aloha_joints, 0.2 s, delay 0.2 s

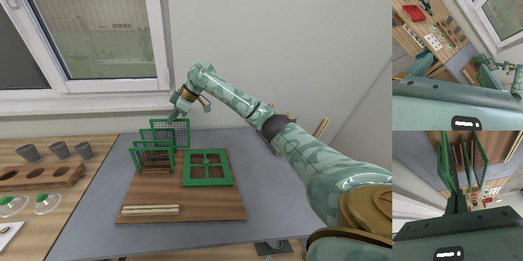R joints 80 45 -46 88 115 -101 9, 625 -234 235, 34 46 -82, -84 55 -4, 3. L joints 3 71 87 143 -111 123 17, 303 364 424, 84 -22 -50, 1 -91 42, 110. Torso joints 251. Base. Head -35 35. Camera 176 -50 522, 67 -46 -58, -57 -82 0
[0.059, 1.242, 1.526, 2.489, -1.945, 2.152, 0.296, 1.00, 1.403, 0.784, -0.802, 1.529, 2.012, -1.766, 0.153, 0.03, 0.251, 0.000, 0.000, 0.000, -0.603, 0.614]

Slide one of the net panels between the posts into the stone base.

[0.059, 1.243, 1.527, 2.490, -1.946, 2.153, 0.296, 1.00, 1.444, 1.025, -0.765, 1.664, 2.174, -1.834, 0.268, 0.00, 0.251, 0.000, 0.000, 0.000, -0.602, 0.614]
